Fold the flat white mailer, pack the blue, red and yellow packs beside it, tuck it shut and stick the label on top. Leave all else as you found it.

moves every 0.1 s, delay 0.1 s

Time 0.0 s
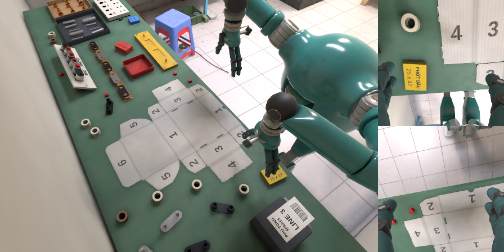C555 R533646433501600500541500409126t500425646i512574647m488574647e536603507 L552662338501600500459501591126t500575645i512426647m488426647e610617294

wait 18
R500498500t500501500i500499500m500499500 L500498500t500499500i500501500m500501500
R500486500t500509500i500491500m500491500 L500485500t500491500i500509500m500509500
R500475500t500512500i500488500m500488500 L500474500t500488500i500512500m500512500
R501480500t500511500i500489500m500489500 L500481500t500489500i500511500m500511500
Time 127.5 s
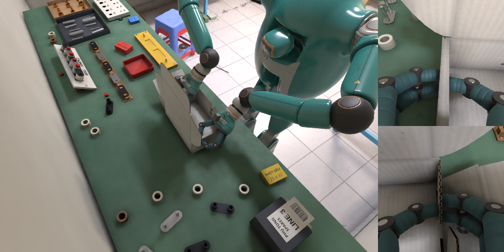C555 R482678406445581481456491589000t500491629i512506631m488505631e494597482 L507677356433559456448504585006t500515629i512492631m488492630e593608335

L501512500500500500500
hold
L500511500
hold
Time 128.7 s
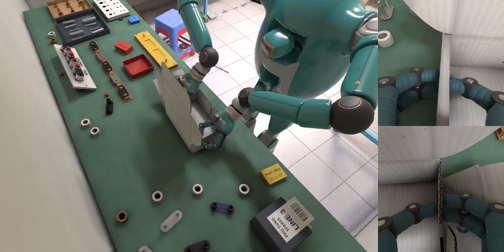C555 R482676406448583481455492589008t500485630i512511631m488510631e493596483 L508678356434561457448504585004t500514629i512493631m488493630e593608335

R503474502502500494500t500482500i500519499m500521499
R505467504501499492500t500487499i500515499
R507462507499497491500t500493499
R509457509496496489500i500504500m500504500
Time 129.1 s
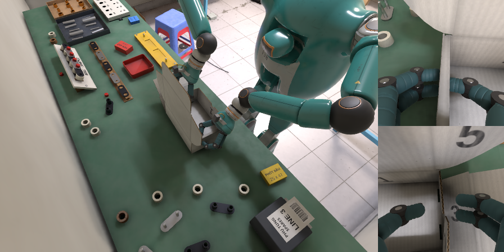C555 R485662408457588481452496588043t500469629i512529630m488529630e493587489 L508678356434561457448504585004t500514629i512493631m488493630e593608335

R509455511494495488500
R503462516494495489500e503482539
R496474522495496491500
R487489529
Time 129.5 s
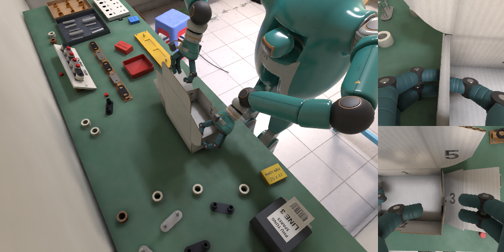C555 R487645415473592470447512584045t500468629i512530631m488530630e495580506 L508678356434561457448504585004t500514629i512493631m488493630e593608335

R478503536499499498500
R472511539
R470513540
R472512539
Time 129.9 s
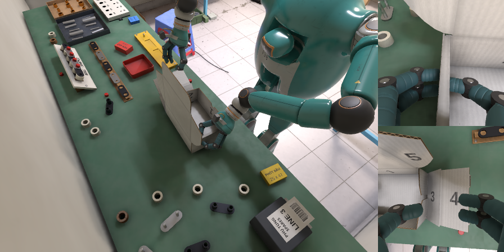C555 R476648431475592469446514583045t500468629i512530631m488530631e497582524 L508678356434561457448504585004t500514629i512493631m488493630e593608335

R474511536e510501528
R481509526
R488506516
R494504507
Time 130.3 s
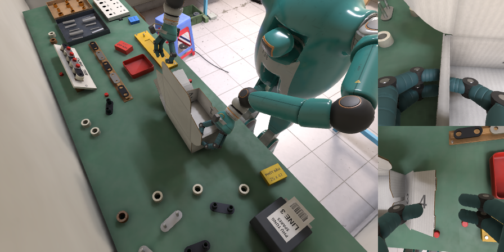C555 R468651443475592468446514583045t500468629i512530631m488530631e500583533 L508678356433561457448504586004t500514629i512493631m488493630e593608335

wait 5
R499501500
hold
hold
R501500490500500501500
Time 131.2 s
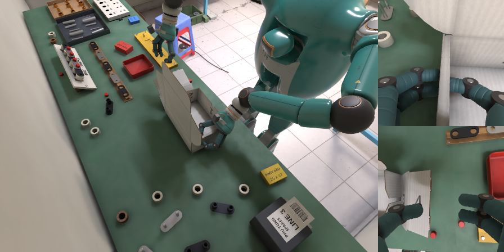C555 R467652443475592469446514583045t500468629i512530631m488530631e500583533 L508678356433561457448504586004t500514629i512493631m488493630e593608335

R503498478499501503500
R506496465498501506500
R507495458498501508500
R504495456498502508500
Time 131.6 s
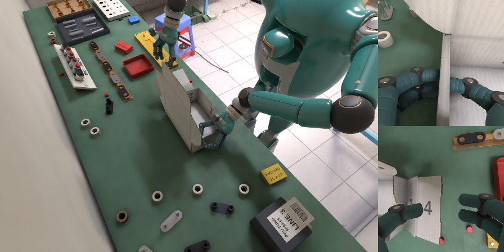C555 R469650433469589468446512584045t500468629i512530631m488530631e496584523 L508678356433561457448504586004t500514629i512493631m488493630e593608335

R497495460497502507500
R488497467497500506500e494501472
R480499475497500506500e496501479
R478499481
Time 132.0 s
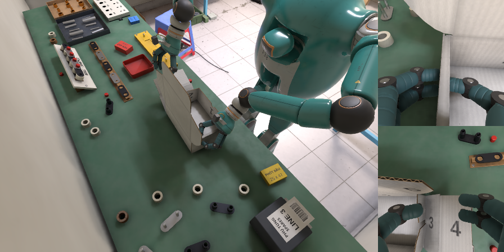C555 R466648416460585465447509584045t500468629i512530631m488530631e494584510 L508678356433561457448504586004t500514629i512493631m488493630e593608335

R479499487499500502500
R483500490
R489501495
R499501503500500499500
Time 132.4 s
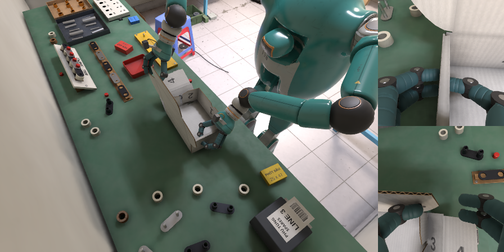C555 R458648411457583464446509584045t500468629i512530631m488530631e493586506 L508678356434561457448504585004t500514629i512493631m488493630e593608335

R509502512501500498500
R517504523502500496500
R521506533502500494500
R514511540500498493500
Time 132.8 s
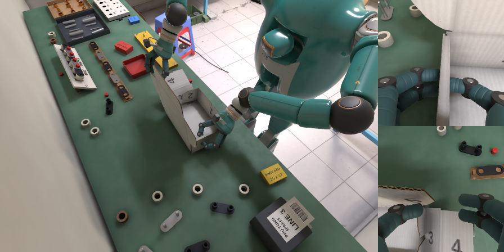C555 R463649418461585465447510584045t500468629i512530631m488530631e494585514 L508678356434561457448504585004t500514629i512493631m488493630e593608335

R505516544499497493500
R498519546499497492500
R495521546498498492500
R493524543498498493500e514502533
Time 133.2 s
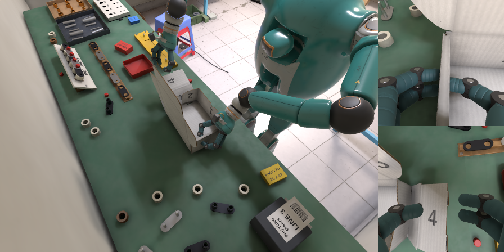C555 R465656437472588463445517582045t500468629i512530631m488530631e499587533 L508678356434561457448504585004t500514629i512493631m488493630e593608335

R491526539499498495500
R492521528500498496500
R494515518500499497500
R496508508
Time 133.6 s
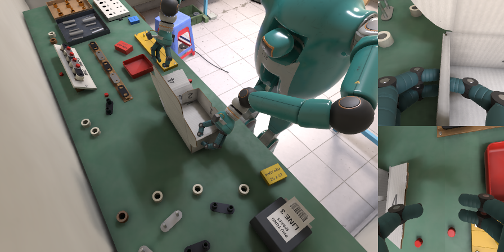C555 R463665452479589460444523580045t500468629i512530631m488530631e503588541 L508678356434561457448504585004t500514629i512493631m488493630e593608335

hold
hold
hold
R499507498499499500500
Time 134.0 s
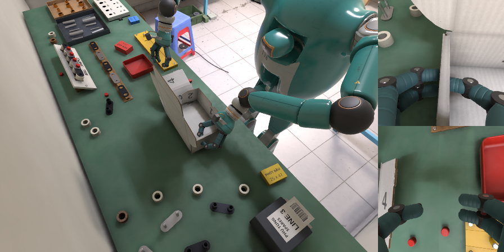C555 R462667454480589460445523580045t500468629i512530631m488530631e503588541 L508678356434561457448504585004t500514629i512493631m488493630e593608335

R498515497498499499500
R498527497496498499500
R499532496495498499500 Lt500488493m500510495
R503521492496498499500
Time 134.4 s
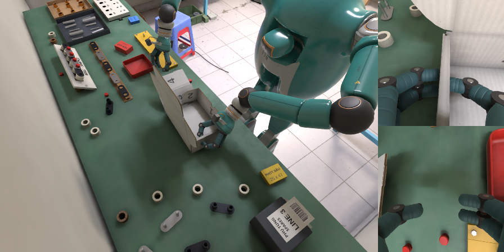C555 R462677452482588455443528577045t500468629i512530631m488530631e501593540 L508678356434561457448504585004t500514629i512493631m488493630e593608335

R506501486
R510484479497499499500
R512475474494497499500
R514475470492496499500
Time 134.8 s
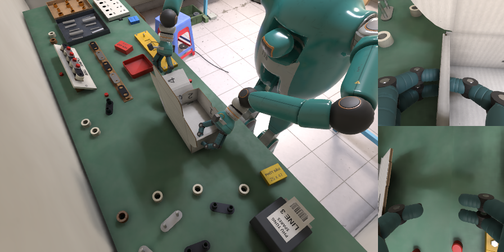C555 R466672444484585449441533574045t500468629i512530631m488530631e500593538 L508678356434561457448504585004t500514629i512493631m488493631e593608335

R515480467492497498500e496496490
R516485464492497498500e494498485
R517488462492496498500
R518494462493496498500
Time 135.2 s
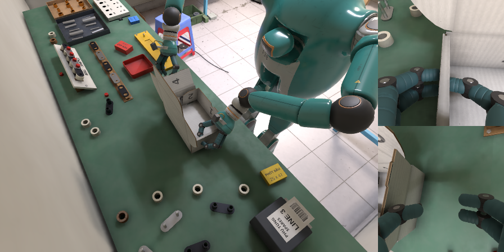C555 R473664428489578439438543566045t500468629i512530631m488530631e498593532 L508678356434561457448504585004t500514629i512493631m488493631e593608335

R518498462493497499500
R515503466493496499500
R511507473493496498500
R508508480493497498500
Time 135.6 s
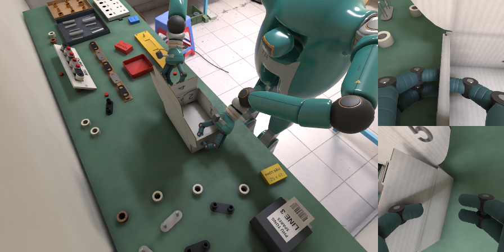C555 R480665413495572431436551558045t500469629i512530631m488530631e495597524 L508678356434561457448504585004t500514629i512493631m488493631e593608335

R506506484495497499500
R505504486496498499500
R505505486497498500500t500499501
R505511486500501502500e496502485
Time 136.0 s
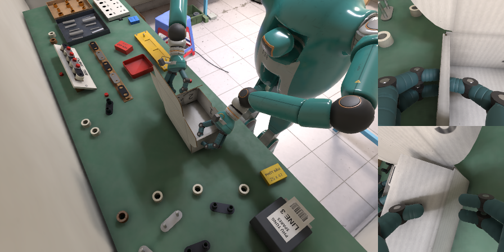C555 R483667407498567426435556552043t500470628i512530631m488530631e494602521 L508678356434561457448504585004t500514629i512493631m488493631e593608335

R506517485504503504500e495503479
R504516489509506506500e496505480
R501513495512508507500t500498502
R498511498514510507500
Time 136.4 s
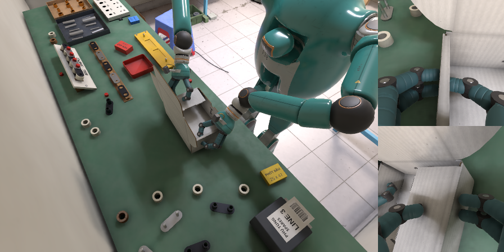C555 R485673403487574434435544562045t500468629i512530631m488530631e492603513 L508678356433561457448504585004t500514629i512493631m488493631e593608335

R499513499516510507500t500499501
R499514499519511505500
R499515500521510503500
R499510500514506502500t500501500
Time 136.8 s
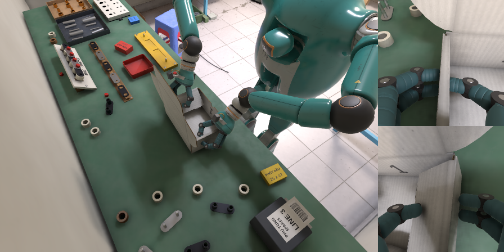C555 R484678403473587459443521580046t500467630i512530631m488530631e491603499 L508678356434561457448504585004t500514629i512493631m488493631e593608335

hold
R499502501501501500500t500502500
hold
hold
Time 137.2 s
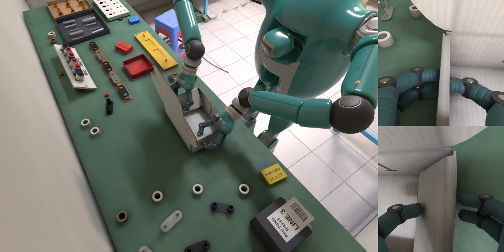C555 R484679404472589463445516582046t500467630i512530631m488530631e491603496 L508678356434561457448504585004t500514629i512493631m488493631e593608335

R498507501508503501500t500500501i500495500m500495500
R497513501515506502500t500499500
R498515500515506502500i500495500m500495500
R499514501512505503500i500495500m500495500
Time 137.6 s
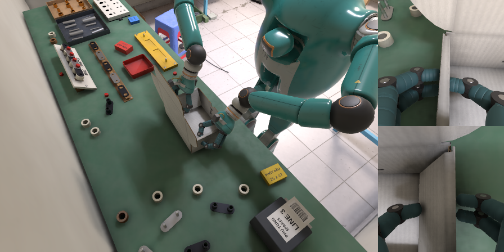C555 R484683404468593480450502587043t500466630i512526631m488526630e493603487 L508678356433561457448504585004t500514629i512493631m488493631e593608335

R498509502507503503500i500495500m500495500
R498504502t500501500i500495500m500495500
R498502501499500499500i500495500m500495500e499497502
R499501501497499498500i500495500m500495500
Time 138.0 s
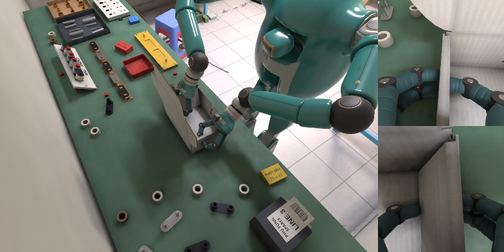C555 R483685405466593486453496588038t500466630i512520631m488520630e493603483 L508678356433561457448504585004t500514629i512493631m488493631e593608335

R499500501495498497500i500495500m500495500
R499500501494497497500i500501500m500495500
R499500502495497497500t500505499i500498499m500498499
R499500501495498497500t500514495i500493496m500494496
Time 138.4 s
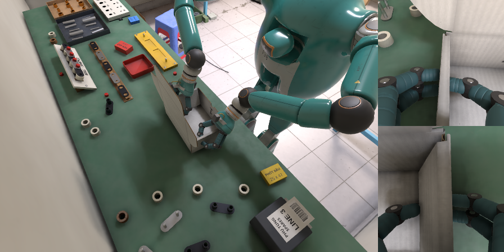C555 R483685406470593478449504586035t500465631i512518631m488517631e492603489 L507678356433561457448504585004t500514629i512493631m488493631e593608335

R498500501495498497500t500521492i500486493m500489493
R498499501495498497500t500519492i500487493m500487493
R499499500497498498500t500518492i500483493m500484493
Rm500484493
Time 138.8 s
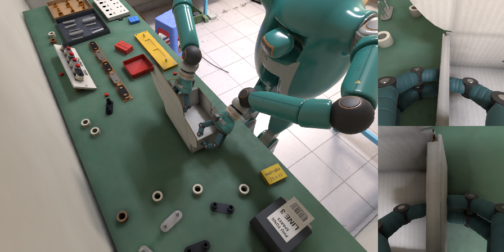C555 R483685406474592471448512584019t500476628i512513628m488512628e492604493 L508678356433561457448503586004t500514629i512493631m488493631e594608335

Rt500516492i500484494m500484494
Rt500514493i500484493m500484493
Rt500512495i500484494m500485494
Rt500511495i500484493m500484493
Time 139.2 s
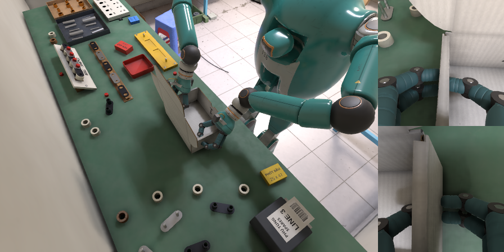C555 R482685407474592472448511585005t500484627i512507629m488507629e492604494 L508678356433561457448504585004t500514629i512493631m488493631e594608335

R504499496500500500500t500510495i500486493m500487493
R504498497503501503500t500507496i500489494m500489494
R503498498507503506500t500503498i500492495m500492496
R501497499509504507500t500501499i500494496m500494497
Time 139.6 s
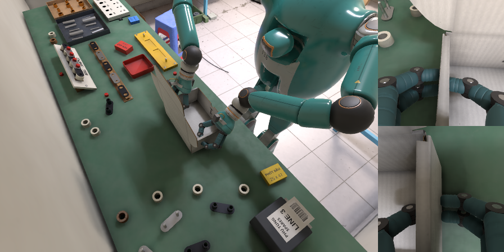C555 R482685408469592478450504587005t500484628i512506630m488506630e492603490 L508678356434561457448504585004t500514629i512493631m488493631e594608335

R500497500508505509500t500499501i500495497m500496498
R500495500502504511500t500499501
R500492500496502514500t500499501i500497498m500498498 L500507500
R500491500492500515500t500499500
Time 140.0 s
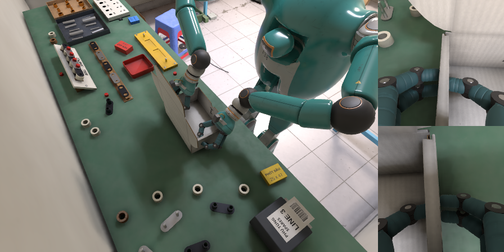C555 R482683408453587483455493589007t500481629i512505630m488505630e493602486 L508678356433561458448503586004t500514629i512493631m488493631e594608335

R500491499491500515500t500503499i500495498m500495498
R501491499492500515500m500495499
R500492499492500515500t500503500e501503497
R500492499491500515500i500496498m500497499
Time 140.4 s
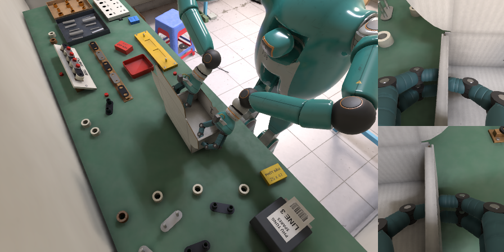C555 R481679408435571473456494590006t500481630i512504630m488504631e493604486 L508678356433561458449503586004t500514629i512492631m488493631e594608335

R500491499492500514500
R501495499495500509500
hold
hold
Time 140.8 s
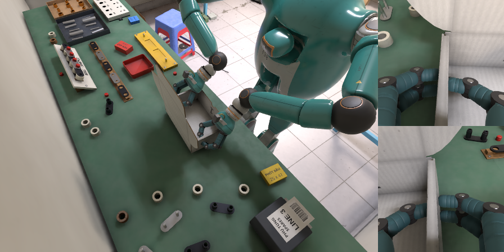C555 R481676408427560468457496590006t500481631i512504630m488504631e493606486 L508678356433561458449503586004t500514629i512493631m488493631e594608335

R500500499502504502500
R500500499504506503500
R500503498503505503500i500497498m500496498
R500506498
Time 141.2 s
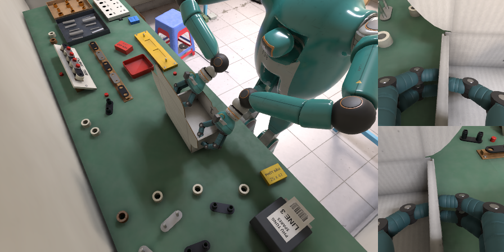C555 R481677408424559474462492592006t500481631i512504631m488504631e494607482 L508678356433561458449503586004t500514629i512493631m488493631e594608335

R500508498
R500508498
R501507498
R501509498
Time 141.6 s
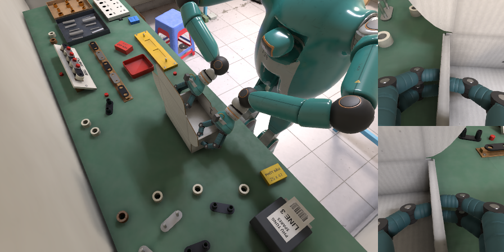C555 R481678408424559474462492592006t500481631i512504631m488504631e494608482 L507678356433561457448504585004t500514629i512493631m488493631e593608335

R501510498
R501511498t500503498i500497499m500497499
hold
hold
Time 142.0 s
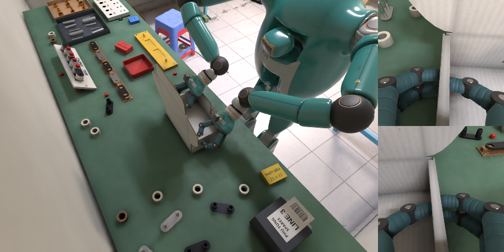C555 R481679408424560474462492592006t500482630i512505631m488505631e494608482 L507678356434561457448504585004t500514629i512493631m488493631e593608335

hold
hold
hold
R501507499500500502500t500501499i500498499m500498499 L500506499499500501500t500493496i500507496m500506497
R501505499500500501500t500501500i500499500m500499500 L500504500t500499500i500501500m500501500
